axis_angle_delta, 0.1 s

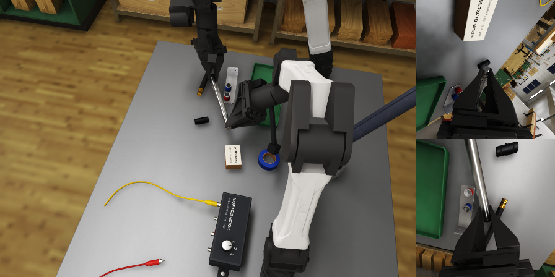R 354 -136 70, -13 21 -97, 85 52 0, 15. L 261 4 67, 74 9 -67, 59 38 71, 12. Camera 163 489 787, 17 -50 -85, -95 -31 0

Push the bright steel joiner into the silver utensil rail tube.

right position: 0.0 0.0 0.1; rotation: 0.54 0.76 -0.37 0.2; gripper: 0.5
left position: 0.2 -0.3 0.1; rotation: -0.87 -0.47 -0.16 0.4; gripper: 0.2
